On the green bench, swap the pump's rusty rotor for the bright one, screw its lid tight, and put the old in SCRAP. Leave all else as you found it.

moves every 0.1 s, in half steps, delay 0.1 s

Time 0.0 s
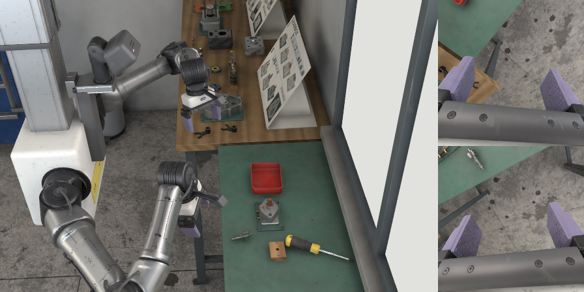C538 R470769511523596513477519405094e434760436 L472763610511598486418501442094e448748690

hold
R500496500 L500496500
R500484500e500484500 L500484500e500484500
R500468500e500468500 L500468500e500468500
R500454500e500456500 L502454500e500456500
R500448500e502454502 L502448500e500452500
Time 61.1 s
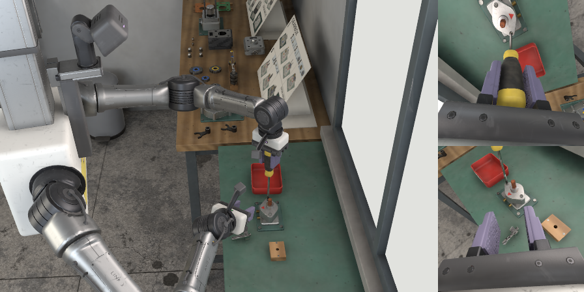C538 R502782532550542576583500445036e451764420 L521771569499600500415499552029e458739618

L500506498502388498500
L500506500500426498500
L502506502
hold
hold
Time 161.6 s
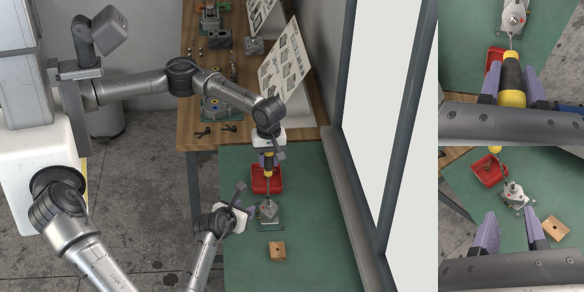C538 R503781532550543575583500445036e450768421 L520772569500600500400500505029e458727622

L502508502500588500500e498500500
L502508502500588500500e500500500
L502508502500588500500e502500496
L500508500502588498500
L500508500502588498500
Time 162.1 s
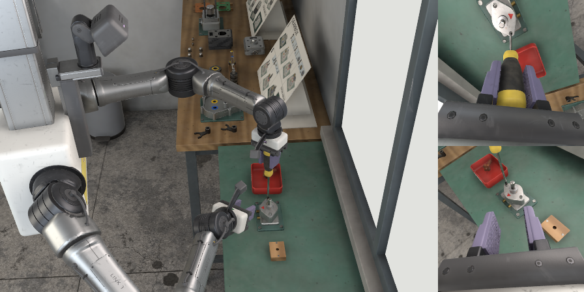C538 R502781532550543575583500445036e450768421 L521772570499600499432500573029e458726621

L500508500502588498500
L504508502500588500500
L504508502500588500500e500502498
L502508502500588498500e500498500
L500508498502588496500e500498500
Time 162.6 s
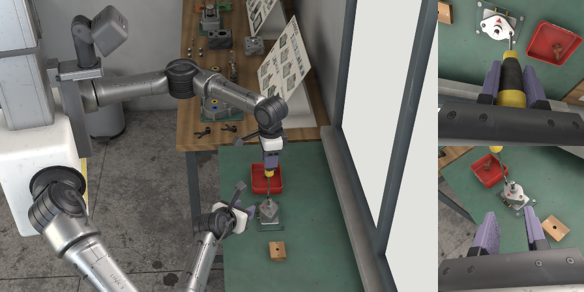C538 R502781532550543575583500445036e450768421 L521772570499600499494501600029e458727621

L502508498502588498500e500504496
L502508498502590498500e500502496
L502508500500590498500e500502500
L502508500500590498500
L502508500500588498500
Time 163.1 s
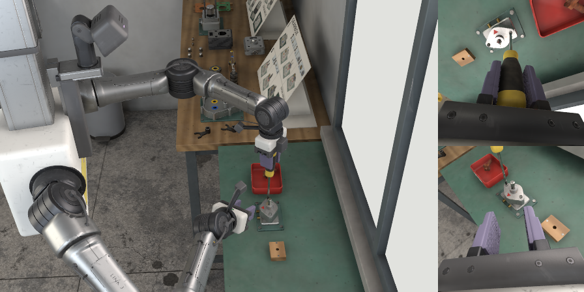C538 R502781532550543575583500445036e450768421 L522772569499600499571501571029e458727620

L498508498502568496500
L500500502500470500500
hold
L500500502
hold
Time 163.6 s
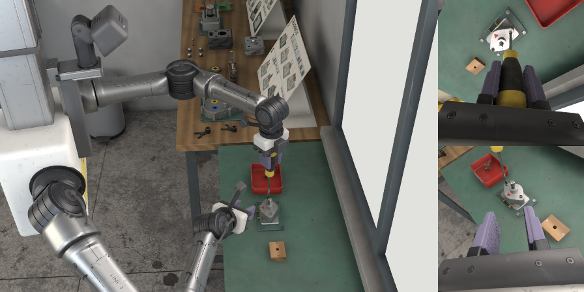C538 R502781532550543575583500445036e450768421 L522772569499600499577502564029e458728620

hold
L500504500
L498508500500504500500
L500508500500532500500e502498498
L500508498500562500500e502498496
L500508498500580500500e500502496
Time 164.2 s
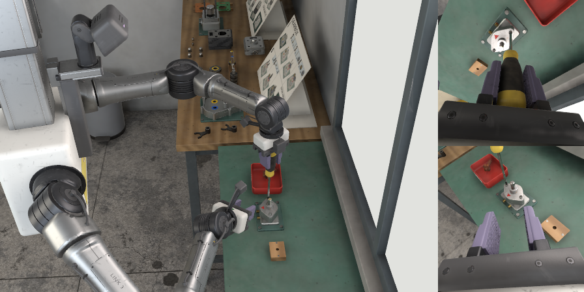C538 R502781532550543575583500445036e450768421 L522772569499600498585502552029e458727620

L498508498500582498500e500504498
L498500502500478500500e502502502
hold
hold
L500500500
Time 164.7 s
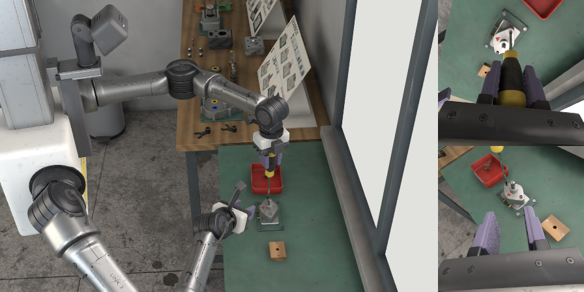C538 R502781532550543575583500445036e450768421 L522772569499600498590502543029e458727620

hold
L500502500
L500506500
L498508500500506500500
L500508500500528500500
L500508498500548500500
L500508498500558500500
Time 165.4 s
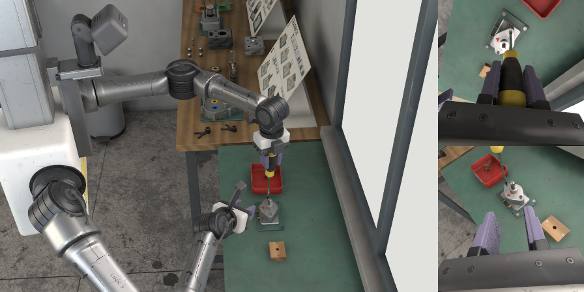C538 R502781532550543575583500445036e450768421 L522772569498600498595502532029e458728620

L498508498500562498500e500498502
L498508496500566498500
L498508498500556498500
L498508498500536498500
hold
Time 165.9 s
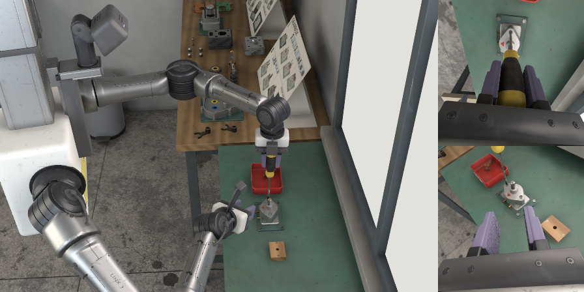C538 R502781532550543575583500445036e450768421 L522772569497600499599502490029e458727619

hold
L498508500500494498500
L498506500500482498500
L500500500500484500500
L500488500500492500500
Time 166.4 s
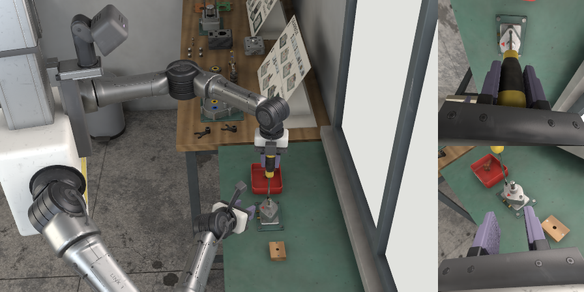C538 R502781532550543575583500445036e450768421 L522772569498600499600502491029e458727620

L500464496500494500500
L501438488500490500500
L503424474502482500500e503454474
L498424464502474498500e503450470
L496446457502468498500
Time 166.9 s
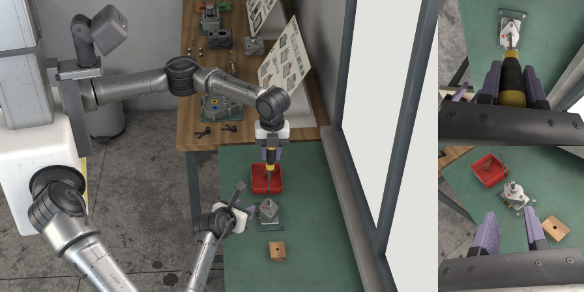C538 R502781532550543575583500445036e450768421 L522762566498600499600502501029e459722617

L498480458502466500500
L498522460500466500500
L500554462500468500500
L499566470500474500500
L500558476502482500500
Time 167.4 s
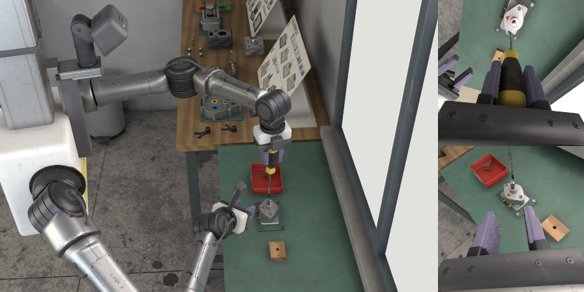C538 R502781532550543575583500445036e450768421 L521762555499600500595501532029e460722608

L501540486
L498522496500490498500
L498508502500454498500e502500504
L500502502500414500500e500496502
L500498498500392500500
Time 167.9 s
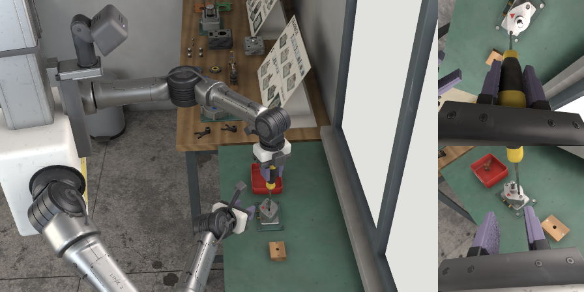C538 R502781532550543575583500445036e450768421 L521769553500600500587500549029e460725607

L502498498500388500500
L500500500500386500500e500496500
L500500502500386500500
L500498502500386500500
L500500500500388500500
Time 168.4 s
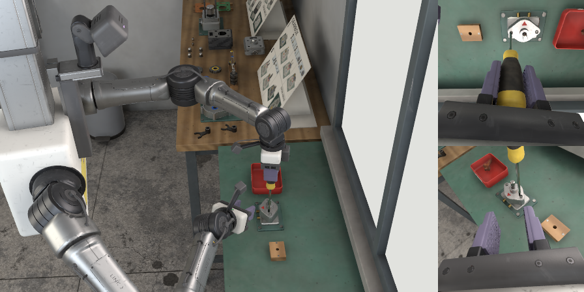C538 R502782532550543575583500445036e450768421 L521769552500600500507500600029e460724607

L500500500500386500500e500500502
L500500500500386500500
L500500502500386500500e502496500
L500502502500386500500
L500498498502386500500
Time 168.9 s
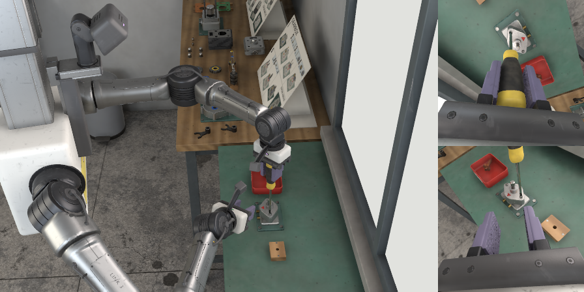C538 R502781532550543575583500445036e450768421 L521769553499600500420500559029e460725607

L500498496502394500500e498494496
L500498498500432500500
L502498502500472500500
hold
L500500500500500500500
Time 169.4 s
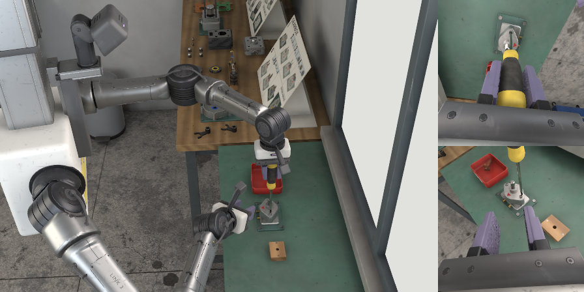C538 R502781532550543575583500445036e450768421 L521769553499600500400499493029e460724607

hold
L498500502
L497500506
L497504506
L500508502
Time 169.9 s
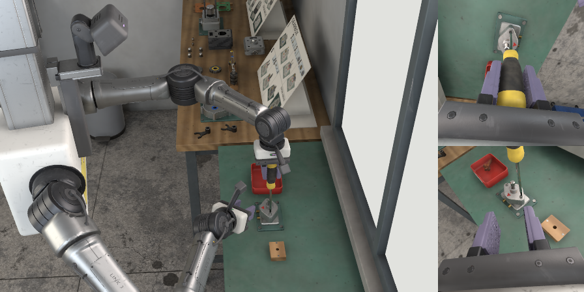C538 R502781532550543575583500445036e450768421 L521769553499600500400499493029e460724607

L500514498
L500518498500506500500
L502514500500538500500
L502510502500574500500
L504510502500596500500
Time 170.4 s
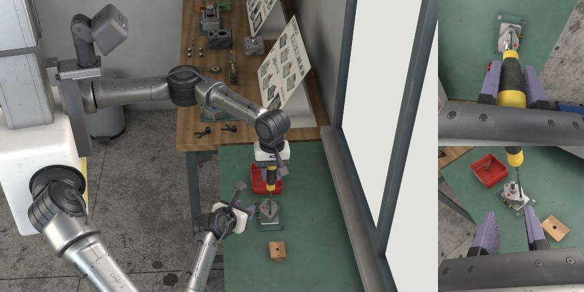C538 R503781532550543575583500445036e450768421 L521771553499600500400499503029e460726607

Re500500498 L502510502500600498500e500502500
L502510502500600498500
L502510500500600498500
L506510501500602500500
L508510501500602500500e499500492
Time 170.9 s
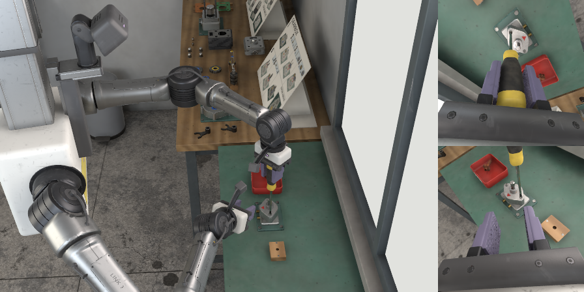C538 R502781532550543575583500445036e450768421 L522771553499600500436500577029e460726607

L504510498500600498500
L502510498500600496500
L504510496500600498500
L504510496500600498500
Re500502500 L500510496500602496500e500500498
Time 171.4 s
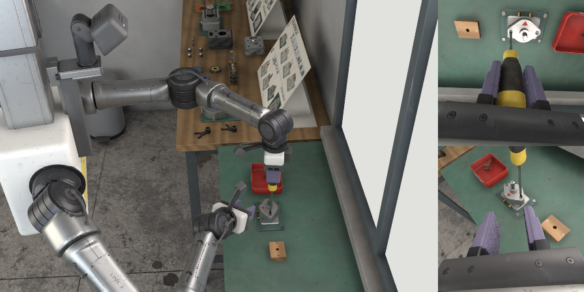C538 R502781532550543575583500445036e450767421 L523771553498600500520501598029e461726605

L500510496500602496500e500498500
L502510498498600498500e498502502
L498510496500600496500e500506504
L498508498498600496500e502504504
L498508498498600496500e502502504
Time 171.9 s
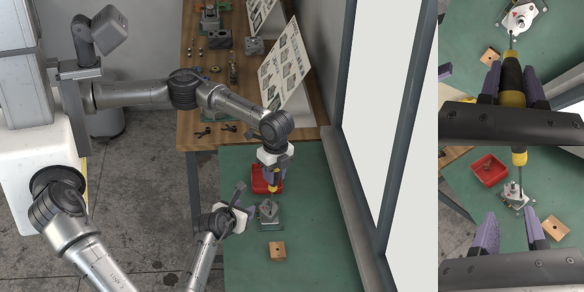C538 R502781532550543575583500445036e450768421 L522771551498600501592501539029e461726604

L500508498498600498500e500506504
L498508498498602496500e501506506
L498508498498602496500e499506508
L500508498498600498500e497504506
L498508498498600498500e499504506
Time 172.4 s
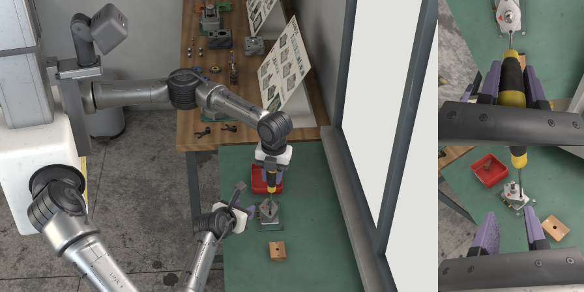C538 R502781532550543575583500445036e450767421 L522771551498600501592502461029e461726604

L496508500496602496500e501504514
L496508500496602496500e498506516
L498508502496600498500e499502512
L498508502496600498500
L498508502496594498500
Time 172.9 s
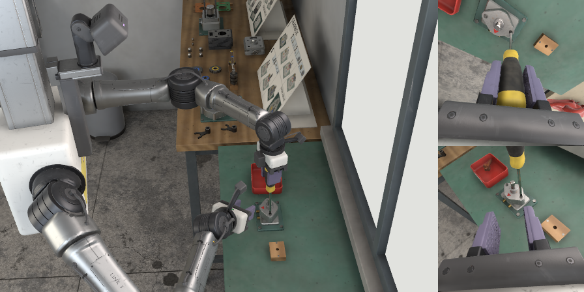C538 R502781532550543575583500445036e450768421 L521771552498600501521501402029e461726606

L498508498498562498500
L502508498498526500500
hold
hold
L500500496
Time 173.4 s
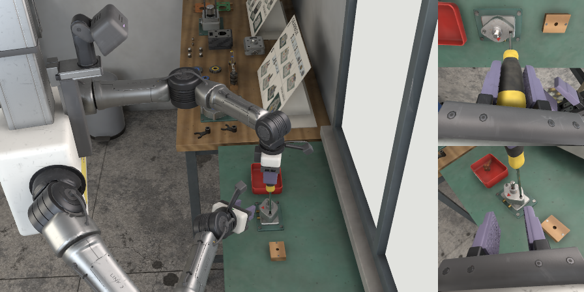C538 R502781532550543575583500445036e450768421 L521771552498600501484501401029e461726606

L500492496498494498500
L500490496498462498500
L503492494498426498500
L502498496500406498500e498494500
L504500498500402500500
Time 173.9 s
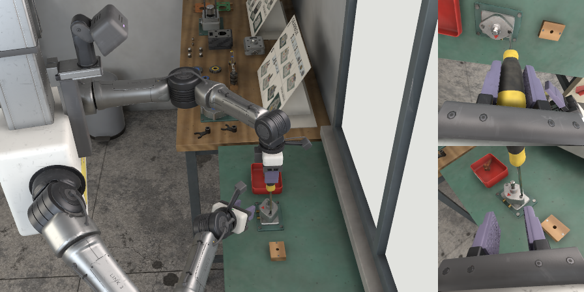C538 R502781532550543575583500445036e450768421 L521770551499600500519500402029e461726606

L504498498500400500500
L504498500500400500500
L504500500500400500500e500498498
L504500502500400500500
L506500499502400500500
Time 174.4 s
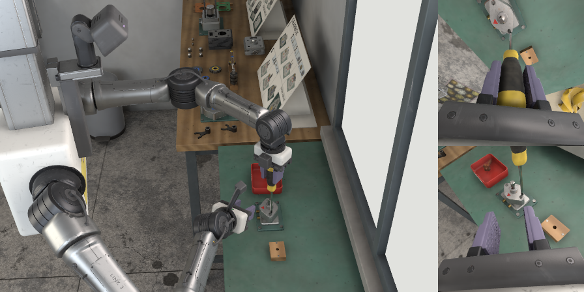C538 R502781532550543575583500445036e450768421 L522770551500600500583500444029e461726605

Re502502500 L504500498502402500500e501498494
L504500502500402500500
L503500506500400500500
L503500506500400500500e498496504
L502500504500400500500
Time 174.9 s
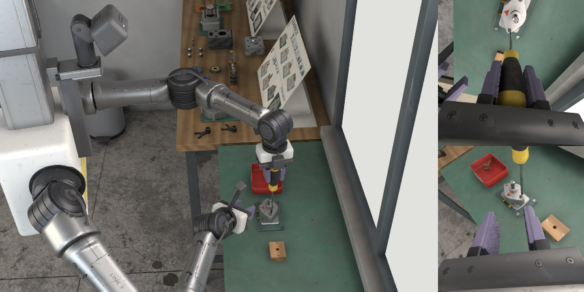C538 R502781532550543575583500445036e450768421 L523770551499600500596500529029e461726604

L501498506500400500500
L499498506500400500500
L499500506500400500500e502494504
L498500504500402500500
L498500504500402500500
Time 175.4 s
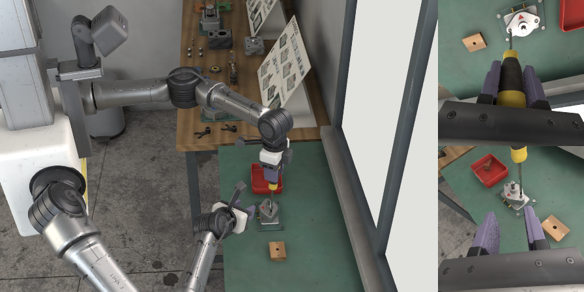C538 R502781532550543575583500445036e450768421 L523770553499600500538500593029e461725605

L498500504500400500500
L496500504500400500500
L496500504500400500500e501496506
L496500502500400500500
L496498502500400500500
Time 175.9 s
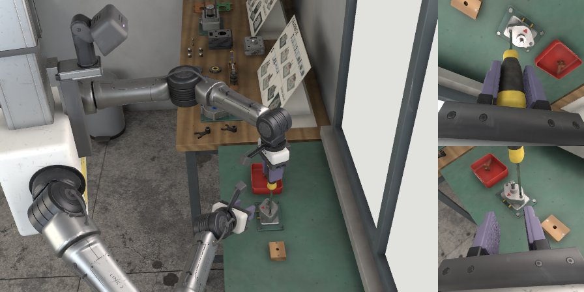C538 R502781532550543575583500445036e450767421 L522770554500600500453500588029e460725607

L494502499500402500500e502498502
L494498497500402500500
L496498498500400500500
L498498498500406500500
L498510498500440500500
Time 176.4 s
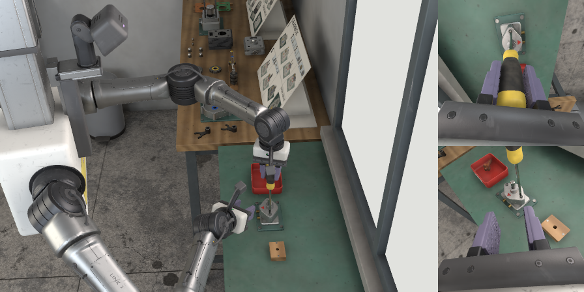C538 R502781532550543575583500445036e450768421 L521770553500600500402500519029e460724608

L498518500500482500500
L502516502500536500500e500504500
L504510500500576502500e498500496
L504510500500596500500e503502492
L504510500500600500500e501504494
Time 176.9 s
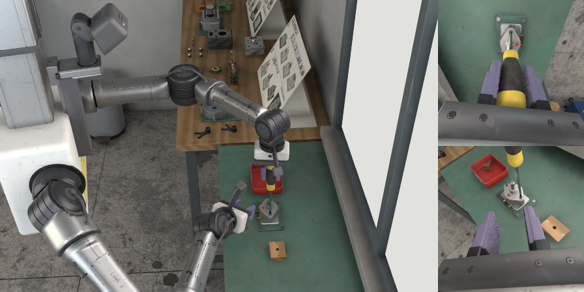C538 R503781532550543575583500445036e450768421 L522771553499600500404499527029e460725607

L502510500500602498500
L502510500500602498500
L506510499500600500500
L506510499500600500500
Re500500498 L504510498500602498500e500502496
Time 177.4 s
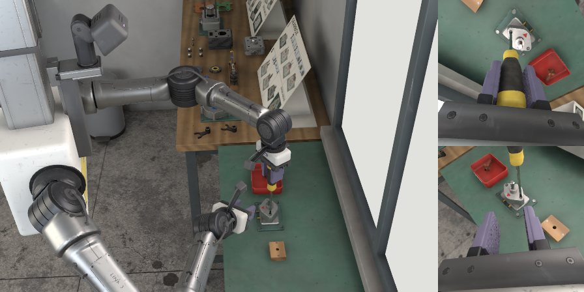C538 R502781532550543575583500445036e450767421 L522772553499600500451500587029e461726606

L502510496500602498500
L502508496500602498500
L502508496500602498500
L502508498498602498500e500504500
L502508498498600498500e500500500
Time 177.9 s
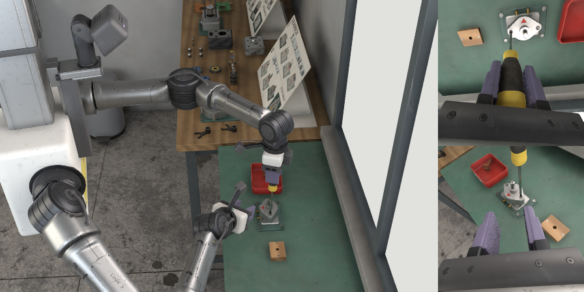C538 R502781532550543575583500445036e450767421 L523772552498600500545501589029e461726604

L500508498498602496500e502500504
L499508494500602496500e500502500
L500508498498602496500e502502502
L502508498498602498500
L498508498498602496500
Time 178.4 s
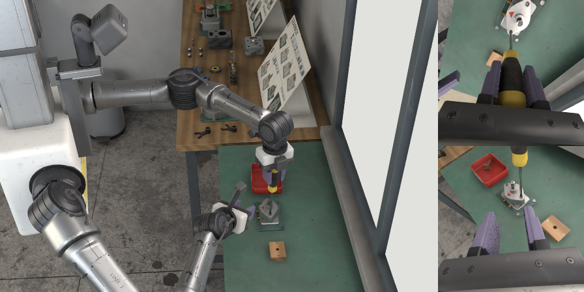C538 R502781532550543575583500445036e450768421 L523772551498600500598502522029e461726603

L498508496498602496500
L496508498498602496500
L500508500496600498500e499498508
L498508500496602498500
L498508500496602498500
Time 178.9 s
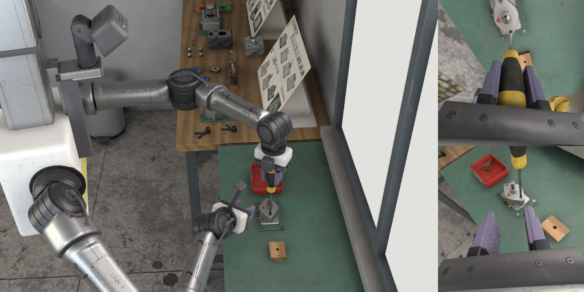C538 R502781532550543575583500445036e450768421 L522772551498600501584502446029e461726604

L496508498498602496500
L498508500496602498500
L498508502496602498500e499500512
L498508502496594498500
L498508502496562498500
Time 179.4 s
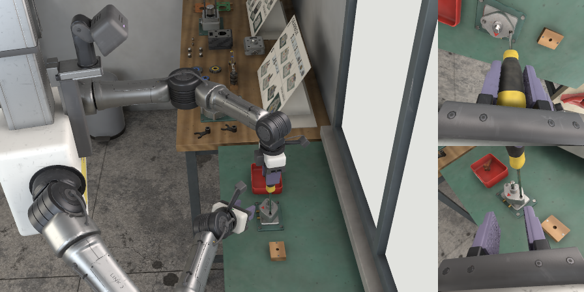C538 R502781532550543575583500445036e450767421 L521772552498600501503501400029e461726606

hold
hold
L498508496498502498500
hold
hold
